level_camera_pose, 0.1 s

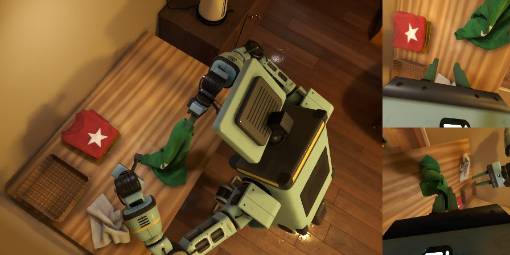R 100 1124 452, -38 75 -55, -43 -66 -61, 8. L -130 1197 281, -12 91 40, 80 32 -50, 38. Base. Camera 1412, 9 92 37, 100 -10 0
R525781363462575445457434439008 L467799320488591540580532450038 B500500500

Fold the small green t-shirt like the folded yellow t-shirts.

R525775363 L467794320488591540580532450038
